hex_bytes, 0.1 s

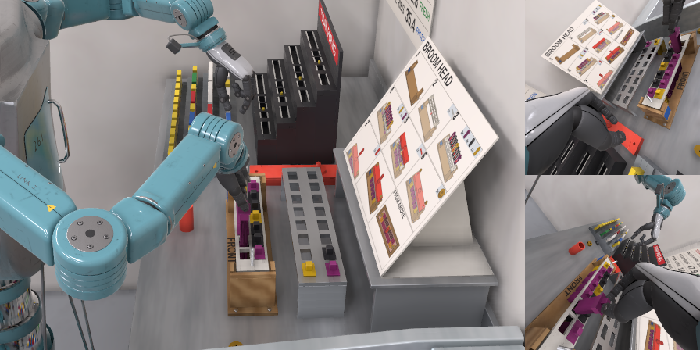R -23 723 1097, 30 95 4, -2 -3 100, 1, tips 15 36 124, 16 58 125, 7 45 63. L -47 696 1422, 0 100 0, -92 0 39, 9, tips 16 -30 124, 15 -64 125, 7 -44 74. Base. Camera 899, 1 52 85, 100 -2 0

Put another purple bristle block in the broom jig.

8137F8825800800800FEA800800800800800800800800800800800800800800800E7B800800800800800800800800800800800800
